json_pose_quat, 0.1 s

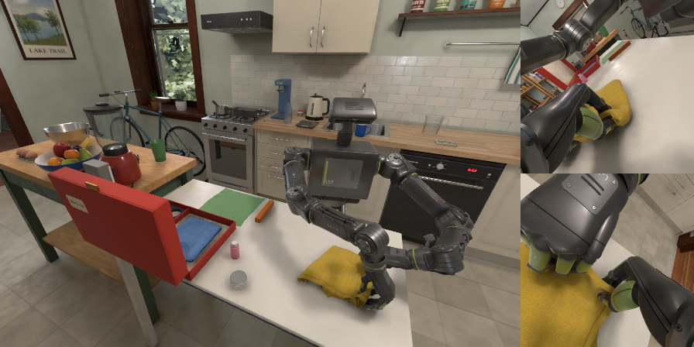R 575 34 823, -12 -34 -93, 31 88 -36, 3, tips 17 34 125, 26 52 126, 4 53 126, -13 51 122, -29 53 110. L 461 74 826, -13 -36 -93, 31 87 -38, 3, tips 15 -35 124, 21 -52 126, 6 -52 126, -13 -46 121, -28 -49 109. Base. Camera 1088 -211 1469, -88 -14 -45, -17 99 1
{"right": {"position": [0.575, 0.034, 0.823], "rotation": [0.030, -0.166, -0.969, 0.182], "gripper": 0.003, "thumb": [0.017, 0.034, 0.125], "index": [0.026, 0.052, 0.126], "middle": [0.004, 0.053, 0.126], "ring": [-0.013, 0.051, 0.122], "little": [-0.029, 0.053, 0.110]}, "left": {"position": [0.461, 0.074, 0.826], "rotation": [0.033, -0.165, -0.967, 0.190], "gripper": 0.003, "thumb": [0.015, -0.035, 0.124], "index": [0.021, -0.052, 0.126], "middle": [0.006, -0.052, 0.126], "ring": [-0.013, -0.046, 0.121], "little": [-0.028, -0.049, 0.109]}, "base": [0.000, 0.000, 0.000]}

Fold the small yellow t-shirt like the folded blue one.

{"right": {"position": [0.575, 0.037, 0.822], "rotation": [0.029, -0.166, -0.969, 0.181], "gripper": 0.044, "thumb": [0.015, 0.014, 0.125], "index": [0.022, 0.079, 0.126], "middle": [0.004, 0.078, 0.126], "ring": [-0.014, 0.078, 0.123], "little": [-0.029, 0.078, 0.110]}, "left": {"position": [0.461, 0.075, 0.825], "rotation": [0.033, -0.164, -0.968, 0.190], "gripper": 0.000, "thumb": [0.021, -0.077, 0.099], "index": [0.018, -0.024, 0.111], "middle": [0.005, -0.038, 0.118], "ring": [-0.012, -0.041, 0.118], "little": [-0.028, -0.050, 0.109]}}
